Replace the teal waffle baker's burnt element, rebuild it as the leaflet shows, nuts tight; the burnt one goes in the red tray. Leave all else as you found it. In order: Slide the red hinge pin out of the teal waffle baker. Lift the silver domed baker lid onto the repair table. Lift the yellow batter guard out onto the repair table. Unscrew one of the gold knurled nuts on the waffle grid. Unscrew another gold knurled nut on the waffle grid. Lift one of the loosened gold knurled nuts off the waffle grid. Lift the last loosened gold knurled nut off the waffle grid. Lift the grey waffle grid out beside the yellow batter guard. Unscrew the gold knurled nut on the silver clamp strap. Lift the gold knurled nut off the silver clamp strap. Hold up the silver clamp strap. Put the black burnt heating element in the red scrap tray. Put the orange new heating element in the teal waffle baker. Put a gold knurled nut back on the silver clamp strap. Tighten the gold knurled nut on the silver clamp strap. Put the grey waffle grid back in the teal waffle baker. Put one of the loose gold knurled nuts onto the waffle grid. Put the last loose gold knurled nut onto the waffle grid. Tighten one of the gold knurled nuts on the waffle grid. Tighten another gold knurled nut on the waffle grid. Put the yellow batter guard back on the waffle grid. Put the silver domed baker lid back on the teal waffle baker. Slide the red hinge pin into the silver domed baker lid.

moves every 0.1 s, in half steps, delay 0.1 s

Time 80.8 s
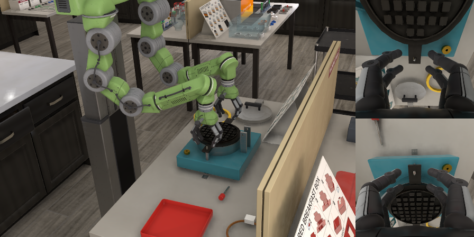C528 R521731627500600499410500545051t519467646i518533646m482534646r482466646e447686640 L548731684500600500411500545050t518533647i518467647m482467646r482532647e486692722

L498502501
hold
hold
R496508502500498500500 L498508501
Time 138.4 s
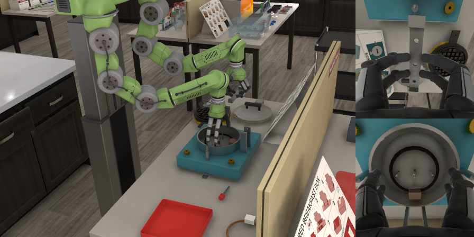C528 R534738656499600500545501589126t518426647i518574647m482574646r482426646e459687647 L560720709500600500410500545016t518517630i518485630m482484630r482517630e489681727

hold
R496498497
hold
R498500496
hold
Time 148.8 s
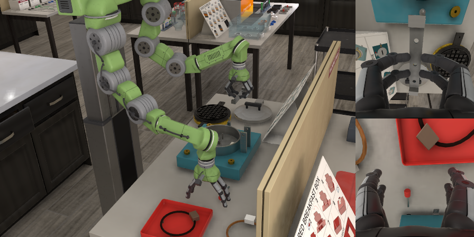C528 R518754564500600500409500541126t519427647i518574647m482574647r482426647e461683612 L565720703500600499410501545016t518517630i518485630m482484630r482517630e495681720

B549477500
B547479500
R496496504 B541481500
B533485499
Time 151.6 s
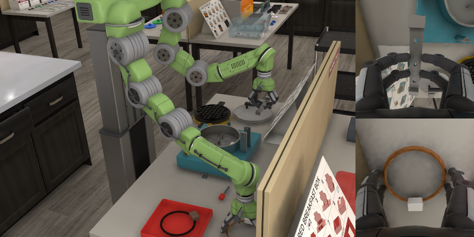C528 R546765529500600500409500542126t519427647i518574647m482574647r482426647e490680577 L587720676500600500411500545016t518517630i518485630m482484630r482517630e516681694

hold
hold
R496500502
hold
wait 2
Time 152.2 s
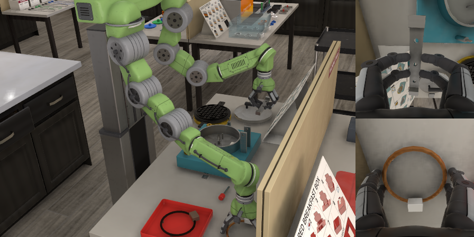C528 R546766529500600500409500542126t519427647i518574647m482574647r482426647e490680577 L587720676500600500411500545016t518517630i518485630m482484630r482517630e516681694

R499500503498498501500
R497502504498496501500
hold
hold
hold
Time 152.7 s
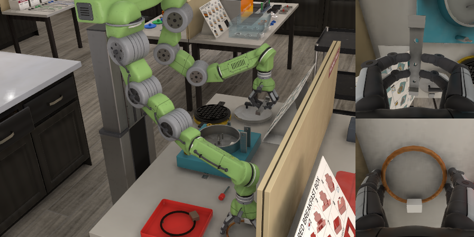C528 R546766529500600499408500540126t519427647i518574647m482574647r482426647e490680578 L587720676500600500411500545016t518517630i518485630m482484630r482517630e516681694

Rt500505499i500495500m500494499r500505500
R499500503500502500500t500509499m500490499
Rt500504500i500495500m500494500r500505500
R498498501t500500501i500499501m500499501r500502501
R498486501t499509503i500484504m500485504r500516504
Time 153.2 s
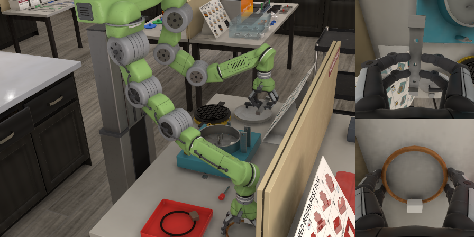C528 R546767529500600500409500541123t519431646i518570646m482569646r482430646e490680578 L587720676500600500411500545016t518517630i518485630m482484630r482517630e516681694

R499472503500502500500t499520504i500469505m500468505r500531505
R502452513500506500500t500527504i500459504m500458504r500541504
R503438528500512500500
R506438553500524500500m500460503
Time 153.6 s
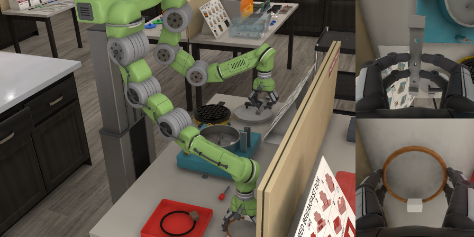C528 R546761530500600499410500543120t519432647i518568647m482568647r482432647e489680579 L587720675500600500411500545016t518517630i518485630m482484630r482517630e516681694

R512446572500536500500i500462503
R515452589500544500500
R517456597503546501500
R518458598503548501500
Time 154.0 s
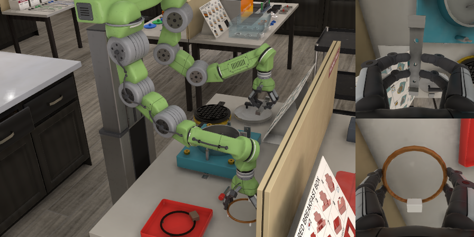C528 R549750543500600498422501562119t519432647i518567647m482567647r482432647e485682588 L587720676500600500411500545016t518517630i518485630m482484630r482517630e516681694

R517458597503548501500
R517456597503548501500
R517456597502546499500
R517456597500548500500
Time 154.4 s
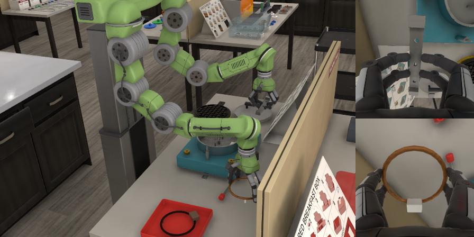C528 R552741563500600499448501585119t519432647i518567647m482567647r482432647e482683597 L587720676500600500411500545016t518517630i518485630m482484630r482517630e516681694

R516458599501548502500
R516456599503548501500
R517456597503548501500
R517456597502548499500
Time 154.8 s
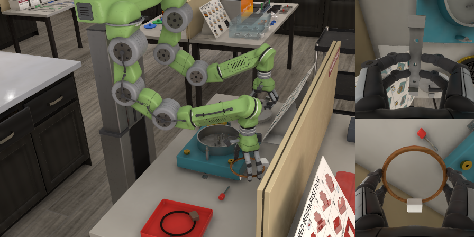C528 R556732584500600499480501598119t519432647i518567647m482567647r482432647e482683603 L587720676500600500411500545016t518517630i518485630m482484630r482517630e516681694

R517456597502546499500
R515462597502546499500
R515468597503548501500
R514476591503544501500
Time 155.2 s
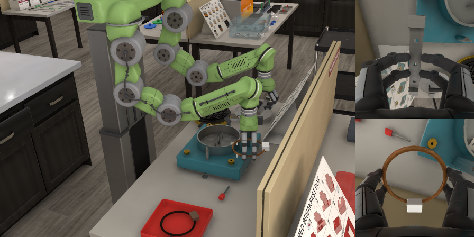C528 R560724604500600499514501599119t519432647i518567647m482567647r482432647e485681609 L587720676500600500411500545016t518517630i518485630m482484630r482517630e516681694

R512484579502538499500
R510492555502528499500
R505496533502516499500
R500498513500508500500
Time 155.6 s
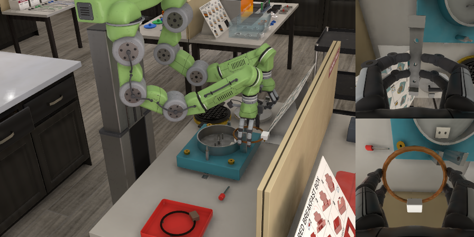C528 R563720621499600500541501591119t519432647i518567647m482567647r482432647e490680614 L587720676500600500411500545016t518517630i518485630m482484630r482517630e516681694

R497498504500502500500
hold
hold
hold
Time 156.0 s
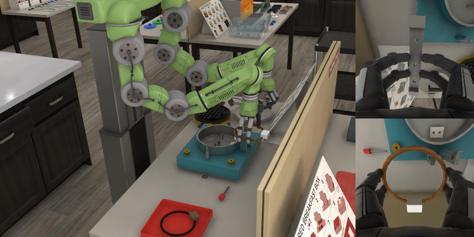C528 R563720623499600500544501590119t519432647i518567647m482567647r482432647e491680614 L587720676500600500411500545016t518517630i518485630m482484630r482517630e516681694

hold
R496498497
hold
R496498497
hold
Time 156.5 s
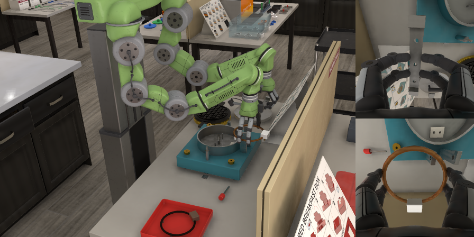C528 R563720622499600500544501590119t519432647i518567647m482567647r482432647e490680614 L587720676500600500411500545016t518517630i518485630m482484630r482517630e516681694

hold
hold
B493503500
B480508500
B466515500
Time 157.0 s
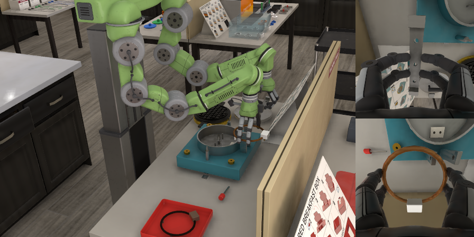C528 R563720622499600500544501590119t519432647i518567647m482567647r482432647e490680615 L587720676500600500411500545016t518517630i518485630m482484630r482517630e515681695

B455519500
B447522500
B444524500
Rt498526503i501463503m501460503r501540503 B446524500
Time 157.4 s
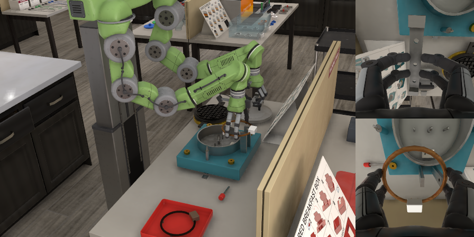C528 R550720637499600500544500590119t519432647i518567647m482567647r482432647e477680629 L574720690500600500411500545016t518517630i518485630m482484630r482517630e502681709

Ri501463503m501460503r501540503 B452521500
Ri501463503m501460503r501540503 B462516500
R504504489i501463503m501460503r501540503 B474511500
Ri501463503m501460503r501540503 B488505500
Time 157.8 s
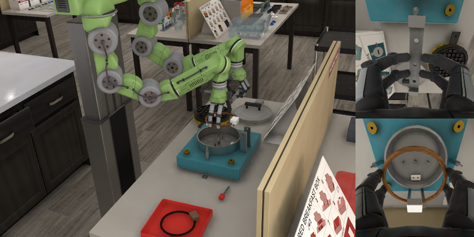C528 R535720655499600499544501590119t519432647i518567647m482567647r482432647e463680646 L559720709500600499411500545016t518517630i518485630m482484630r482517630e489681726

hold
hold
hold
hold
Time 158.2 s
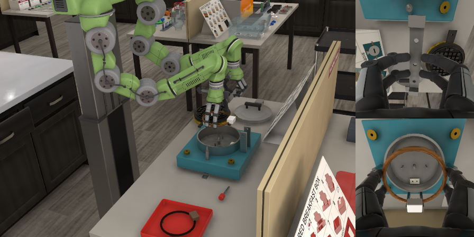C528 R534720656499600500544500590119t519432647i518567647m482567647r482432647e461680649 L557720710500600500411500545016t518517630i518485630m482484630r482517630e486681728

Lt500497498m500506498
hold
hold
hold
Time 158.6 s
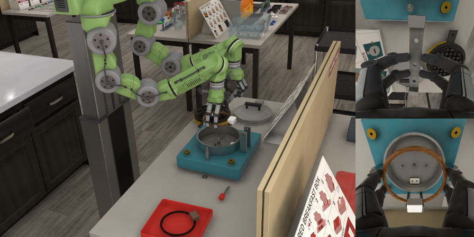C528 R534720657499600500544501590119t519432647i518567647m482567647r482432647e461680649 L558720710500600500411500545017t518517629i518485630m482484631r482516630e486681728

hold
hold
R502500495500498500500
R504502491501498497500
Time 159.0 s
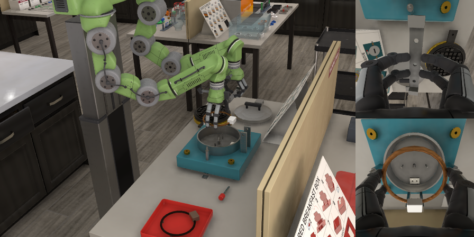C528 R534721656499600500544501590119t519432647i518567647m482567647r482432647e461680649 L558721710500600500411500545017t518517629i518485630m482484631r482516630e486681728

R503520492501498497500
R501542497
R497556499
R497560499
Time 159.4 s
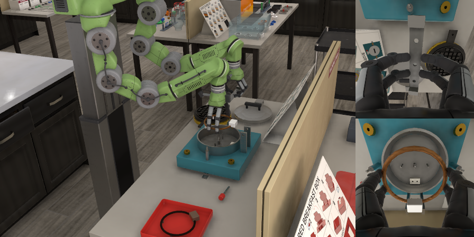C528 R535725655500600500543500590119t519432647i518567647m482567647r482432647e461683648 L558720710500600500411500545017t518517629i518485630m482484631r482516630e486681728

R497562499
R497560499
R496546500
R496530500
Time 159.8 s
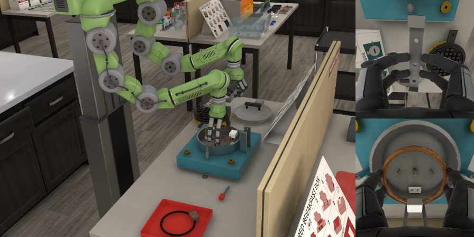C528 R535739655499600500543500590119t519432647i518567647m482567647r482432647e459688648 L558720710500600500411500545017t518517629i518485630m482484631r482516630e486681728

R496514500
hold
Lt500498499i500508495m500507496
hold
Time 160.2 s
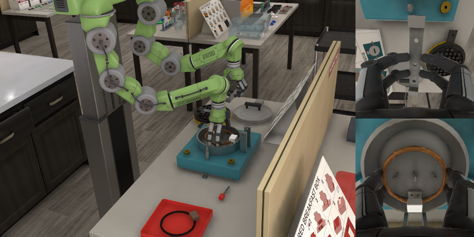C528 R535743655500600500543500590119t519432647i518567647m482567647r482432647e459689648 L558720710500600500411500545017t518517629i518485630m482484631r482516630e486681728

hold
R498500501
R496504502
R496510502
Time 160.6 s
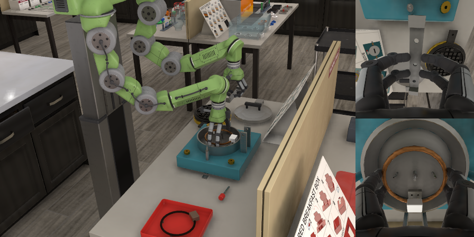C528 R535743655500600500543500590119t519432647i518567647m482567647r482432647e459689648 L558720710500600500411500545017t518517629i518485630m482484630r482517630e486681728

R496514502
R497516499
R497516499
R497516499
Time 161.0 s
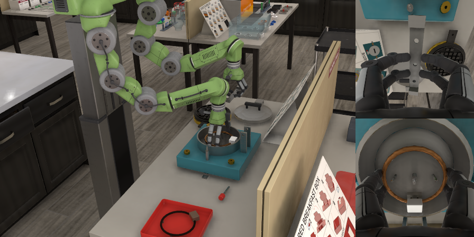C528 R535746656500600500543500590119t519432647i518567647m482567647r482432647e458690648 L558720710500600500411500545017t518517629i518485630m482484630r482517630e486681728

R499516498
R499512498
hold
hold
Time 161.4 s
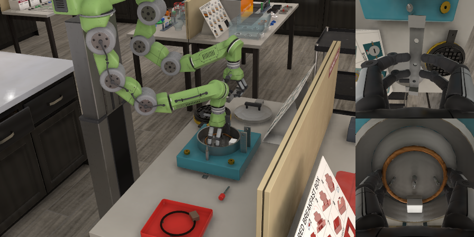C528 R535749656500600500543500590120t519432647i518567647m482567647r482432647e458690648 L558720710500600500411500545017t518517629i518485630m482484630r482517630e486681728

hold
Rt500513503i500482504m500480504r500520504
Rt500499500i500500501m500500501r500500501
R497500499i500501500m500501500r500499500
R497498499t500499500i500501500m500501500r500499500
R497488499t500499500i500501500m500501500r500499500
R497472499t500498501i500501501m500502501r500498501
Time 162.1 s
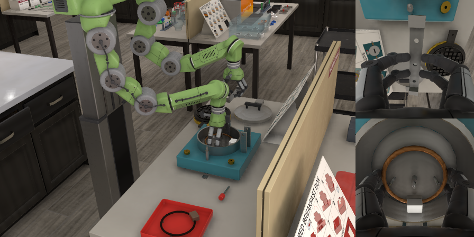C528 R535749656500600500543500590125t519429647i518570647m482570647r482429647e458690648 L558720710500600500411500545017t518517629i518485630m482484630r482517630e486681728

R497450499t500497501i500501501m500502501
R496436497500498500500t500498500i500501500 L495496498
R493432490500488500500i500501500m500501500 L492496488
R488440481498476501500i500502499m500501499r500500499 L486500471e496494496
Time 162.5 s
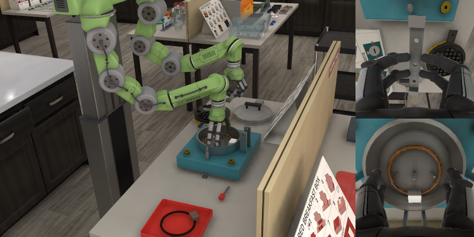C528 R535742656500600500543500590126t519426647i518572648m482573647r482427647e458688648 L558720710500600500411500545017t518517629i518485630m482484630r482517630e486681728

R479458463498454501500r500499499 L475508445e491500491
R471472445501434502500 L464514424e488510486
R462480428501414502500 L457518405e491516482
R457480419498400501500 L454518398500498500500
